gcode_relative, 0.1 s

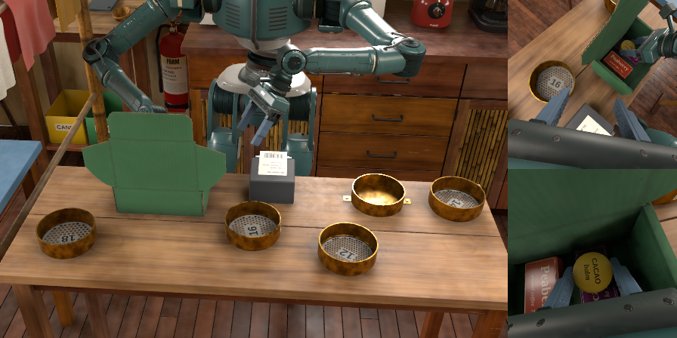R 537 -214 31, 61 7 -79, 11 -99 0, 56. L 487 51 220, 32 -42 -85, -80 -60 0, 70. Base. Camera 1724 286 1010, -80 -14 -58, -18 98 1

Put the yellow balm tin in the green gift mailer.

T1 G91 G1 X0.0 Y0.0 Z0.0 A0.0 B0.0 C0.0 S68.8
T2 G91 G1 X0.0 Y-0.1 Z0.0 A0.5 B-0.2 C0.0 S35.8
